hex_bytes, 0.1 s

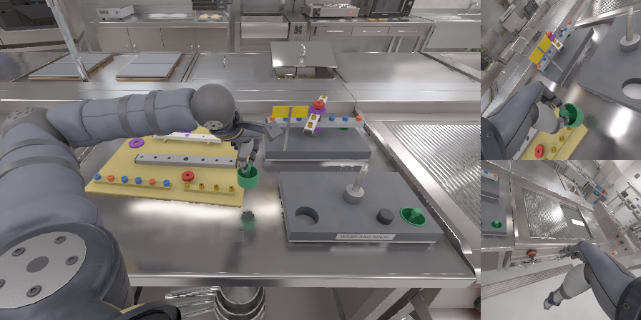R 516 150 3, 0 100 0, 66 0 75, 96, tips 15 -12 123, 21 106 124, 4 106 125, -13 107 122, -28 104 102. L 19 372 435, -1 100 0, -49 0 -87, 5, tips 15 -31 124, 16 -57 125, 7 -45 63, -10 -43 56, -22 -42 51. Base. Head 41 39. Camera 501, 0 64 77, 100 0 0

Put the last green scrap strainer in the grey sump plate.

80080080080080080000080080080080080080080080080080080080080080080092E80380781081585AFFF800800800800800800800800800800800800800800800800800800800800
